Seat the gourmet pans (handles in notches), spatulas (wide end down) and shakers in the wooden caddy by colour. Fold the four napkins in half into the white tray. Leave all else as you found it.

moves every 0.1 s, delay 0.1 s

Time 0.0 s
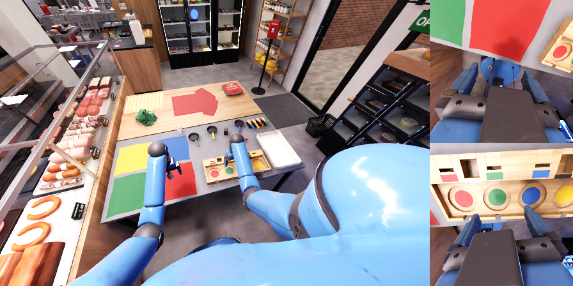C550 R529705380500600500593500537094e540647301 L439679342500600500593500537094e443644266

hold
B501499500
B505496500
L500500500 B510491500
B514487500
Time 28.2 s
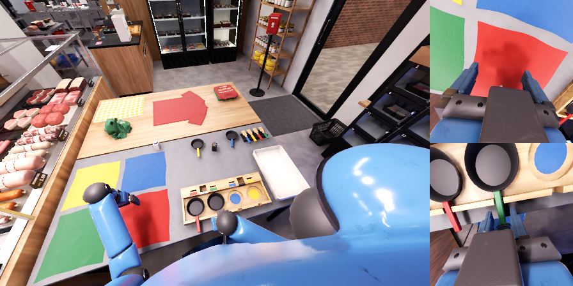C550 R507693291494597522597500524036e584645249 L392686304497600508593500537094e437653237

R494471517503500500500
R490483529503501500500
R487493538
R485498543502501500500
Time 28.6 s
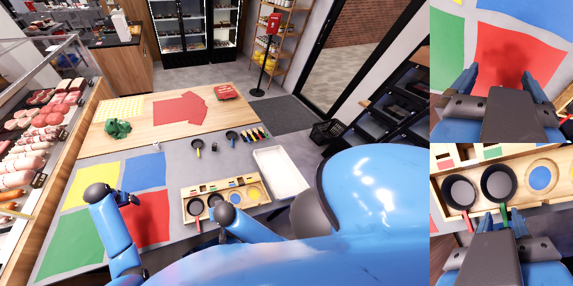C550 R503683301494596527597500523041e576648249 L392686304497600508593500537094e437653237

R484499545502502500500
R484499545502502500503
R485500545502501501500
R485500545502501501500
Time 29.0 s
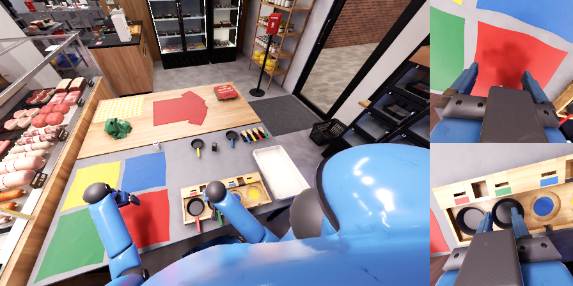C550 R496682320494596529598499521041e559653254 L392686304497600508593500537094e437653237

R485499545502501500500
R484499544502501500505
R484501544501502500500
R484502544
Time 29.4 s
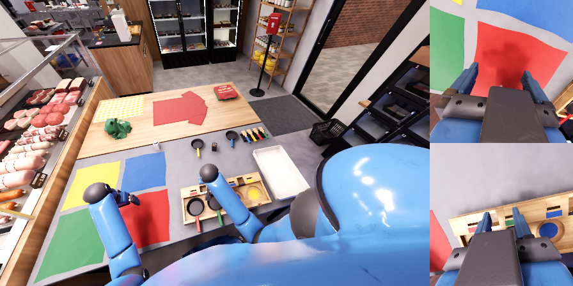C550 R489683340494595531598500519046e545655265 L392686304497600508593500537094e437653237

R484502543499501500500
R484503542497501500500
R484503542497502500500
R484503543497502499503
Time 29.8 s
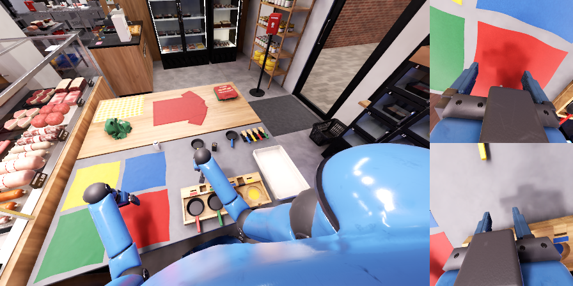C550 R482684359496596528599500517046e533652281 L392686304497600508593500537094e437653237

R483503543497501499500
R484503542497501500500
R486503538498501500500
R488502532498501500500
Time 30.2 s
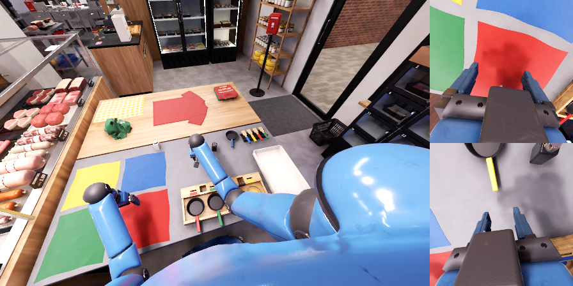C550 R475686378497597523599499515049e522645298 L392686304497600508593500537094e437653237

R491501523499501500500
R494501515499501500500
R497500507
hold
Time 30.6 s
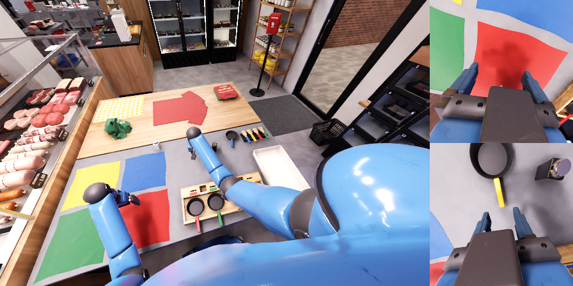C550 R471687387498598520599499513049e517638308 L392686304497600508593500537094e437653237

hold
hold
R500505502501500501497
R500511506500500501492
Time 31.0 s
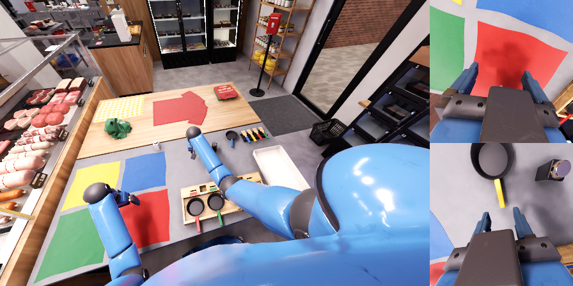C550 R471687388497598521599500513049e517637309 L392686304497600508593500537094e437653237

R500519510500499500500
R499523512500499500487
R499524509
R499521507
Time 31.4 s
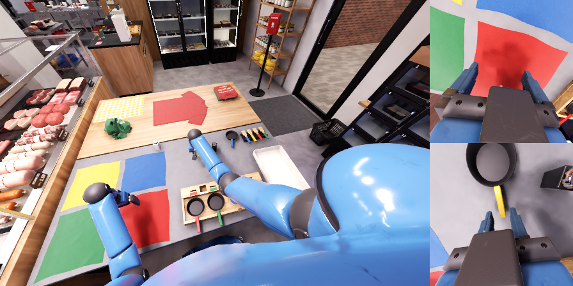C550 R471695392497598521599500514036e516635311 L392686304497600508593500537094e437653237

R500516504
R500509502
R500504500
R500501500501500501497
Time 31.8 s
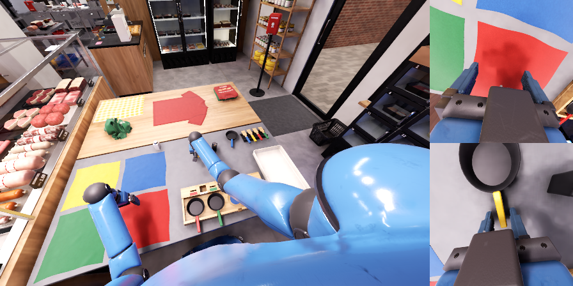C550 R471702393497598521599500514036e515633314 L392686304497600508593500537094e437653237

hold
R501500500500500500500
hold
hold
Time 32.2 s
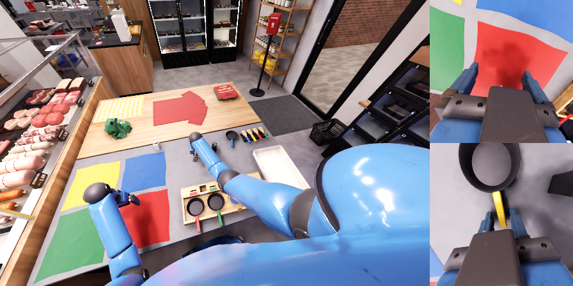C550 R471702393496598521599500514033e515634314 L392686304497600508593500537094e437653237

hold
hold
R500500499500500500467
hold
hold
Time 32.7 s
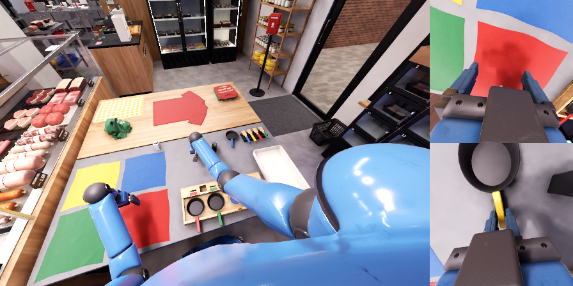C550 R471702393497598521599500514014e515634314 L392686304497600508593500537094e437653237

R500499500
hold
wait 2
R500491498
R501481496501499500500
